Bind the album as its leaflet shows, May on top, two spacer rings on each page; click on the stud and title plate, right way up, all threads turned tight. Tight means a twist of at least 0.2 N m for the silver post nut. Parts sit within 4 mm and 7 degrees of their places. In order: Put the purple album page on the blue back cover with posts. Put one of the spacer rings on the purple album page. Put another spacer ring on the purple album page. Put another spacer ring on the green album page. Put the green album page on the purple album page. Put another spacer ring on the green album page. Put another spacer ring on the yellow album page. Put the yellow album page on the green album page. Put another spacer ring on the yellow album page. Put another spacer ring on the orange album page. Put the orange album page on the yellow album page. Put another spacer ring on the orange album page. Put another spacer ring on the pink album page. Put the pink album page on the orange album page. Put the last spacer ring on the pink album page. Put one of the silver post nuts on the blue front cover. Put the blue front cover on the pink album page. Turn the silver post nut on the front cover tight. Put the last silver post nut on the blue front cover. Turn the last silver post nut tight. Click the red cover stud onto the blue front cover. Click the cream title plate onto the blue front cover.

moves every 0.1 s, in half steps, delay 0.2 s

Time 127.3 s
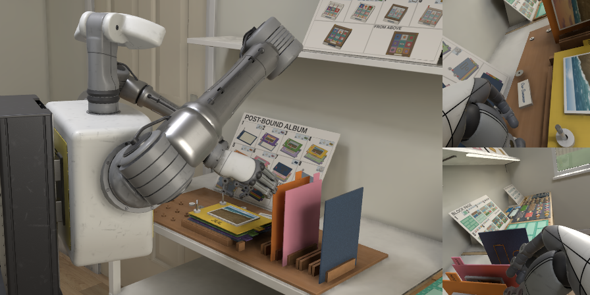C514 R533613608559565548566495425013t516536634i525565635m506565635r489566632e527524564 L520654701499600495402500518010t517468623i518431624m507452573r489456566e420563700

Lm500500502
Lm500500502
Lm500500502
R500500497 L499500496
R508508503 L499512496
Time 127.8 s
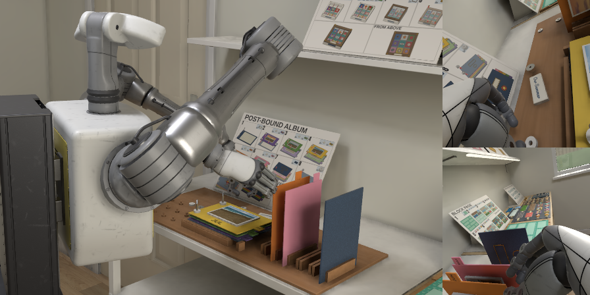C514 R533613608559565549567495425013t516536634i525565635m506565635r489566632e527524564 L523655704500600500402500517011t516469623i518430624m507452578r489456571e421564700

R513516510 L499526496
R519520513 L500536497
R520522514 L500538497
R519520513502500499500 L499530496
R513514510 L498522494
